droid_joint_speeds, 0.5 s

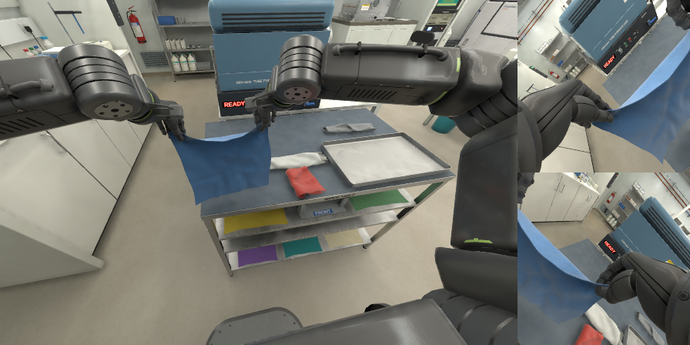R joints 119 43 -99 116 72 -70 68, 526 -99 261, 14 3 -99, 97 18 14, 0, tips 13 34 103, 18 46 104, 4 48 104, -10 43 102, -23 45 92. L joints 119 45 -99 117 72 -71 68, 525 106 260, 14 -2 -99, -97 17 -15, 0, tips 13 -34 106, 18 -44 106, 3 -40 107, -11 -38 102, -23 -40 92. Torso joints 614. Base. Camera 133 -15 505, 68 -13 -72, -19 -98 0

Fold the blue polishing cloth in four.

[0.04, 0.00, -0.04, 0.00, 0.02, 0.02, 0.00, 1.00, 0.000, 0.000, 0.000, 0.000, 0.000, 0.000, 0.000, 0.000, 0.000, 0.000, 0.000, 0.000, 0.000, 0.000, 0.000, 0.00, 0.00, 0.00, -0.01, 0.00, 0.00, 0.00, 1.00, 0.000, 0.000, 0.000, 0.000, 0.000, 0.000, 0.000, 0.000, 0.000, 0.000, 0.000, 0.000, 0.000, 0.000, 0.000, 0.000, 0.000, 0.000, 0.000]
